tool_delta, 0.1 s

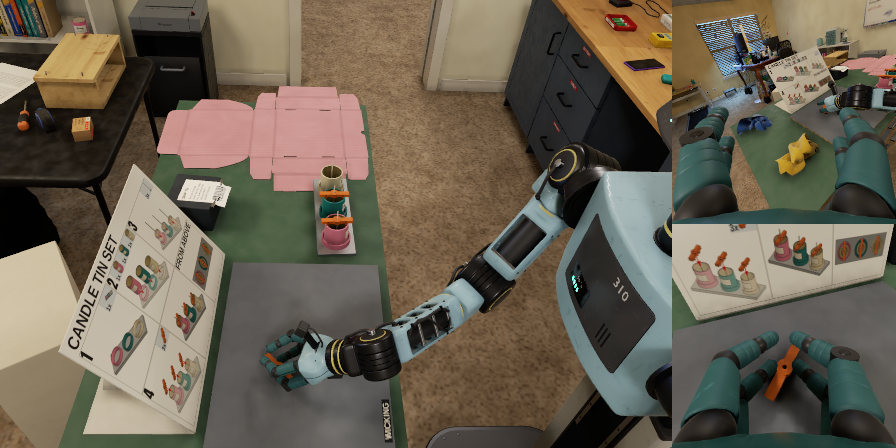R -73 876 525, -81 53 25, 30 0 95, 10, tips 19 -13 131, 19 14 131, -19 16 132, -19 -15 132. L 171 634 174, -83 16 53, 55 24 80, 112, tips 19 66 131, 19 -66 131, -19 -66 131, -19 66 131. Base. Camera 920, 3 70 71, 100 -5 0

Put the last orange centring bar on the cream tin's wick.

R500500500500500500491t500505500i500495500m500499500r500500499 L500500500500500500500 B500500500
